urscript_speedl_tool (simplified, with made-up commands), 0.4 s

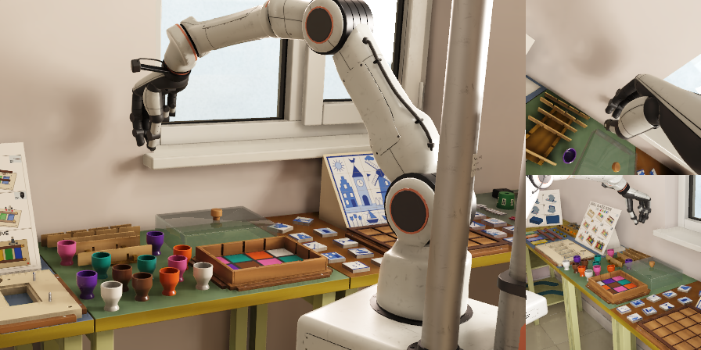R -253 344 1847, -5 99 10, -52 -11 84, 12, tips 21 49 177, 33 83 178, 9 83 178, -14 57 94, -30 56 85. Base. Camera 1382, 1 22 98, 100 -4 0

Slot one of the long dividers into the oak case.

speedl(in_tool([0.179, 0.101, 0.013, -0.02, 0.00, 0.10]), a=5)
rq_move(232)
set_thumb([0.000, 0.000, 0.000])
set_index([0.000, 0.000, 0.000])
set_middle([0.000, 0.000, 0.000])
set_ring([0.000, 0.000, 0.000])
set_little([0.000, 0.000, 0.000])
set_base([0.000, 0.000, 0.000])
